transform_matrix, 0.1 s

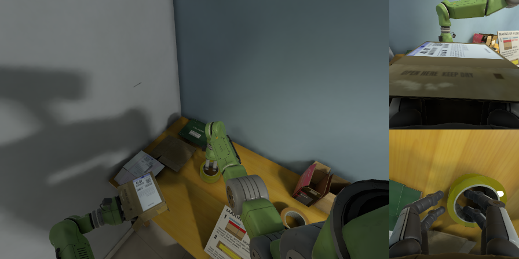R 576 -232 38, 0 0 -100, -90 43 0, 38, tips 18 -27 146, 18 27 147, -18 26 146, -18 -27 147. L 425 95 156, 27 -95 -16, -96 -27 0, 106, tips 18 62 149, 18 -59 152, -18 -60 152, -18 62 151. Base. Camera 111 -20 832, 66 -17 -73, -25 -97 0
right matrix: -0.433 -0.902 0.003 0.576 -0.902 0.433 0.000 -0.232 -0.001 -0.003 -1.000 0.038; gripper: 0.038; thumb: 0.018 -0.027 0.146; index: 0.018 0.027 0.147; middle: -0.018 0.026 0.146; ring: -0.018 -0.027 0.147
left matrix: 0.045 -0.962 0.271 0.425 -0.159 -0.275 -0.948 0.095 0.986 -0.001 -0.165 0.156; gripper: 0.106; thumb: 0.018 0.062 0.149; index: 0.018 -0.059 0.152; middle: -0.018 -0.060 0.152; ring: -0.018 0.062 0.151
base: 0.000 0.000 0.000

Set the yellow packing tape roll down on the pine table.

right matrix: -0.432 -0.902 0.003 0.576 -0.902 0.432 0.000 -0.232 -0.002 -0.002 -1.000 0.059; gripper: 0.043; thumb: 0.018 -0.029 0.146; index: 0.018 0.029 0.146; middle: -0.018 0.029 0.146; ring: -0.018 -0.029 0.146
left matrix: 0.044 -0.962 0.271 0.424 -0.158 -0.274 -0.949 0.095 0.986 -0.001 -0.164 0.157; gripper: 0.126; thumb: 0.018 0.093 0.135; index: 0.018 -0.111 0.120; middle: -0.018 -0.111 0.120; ring: -0.018 0.111 0.120
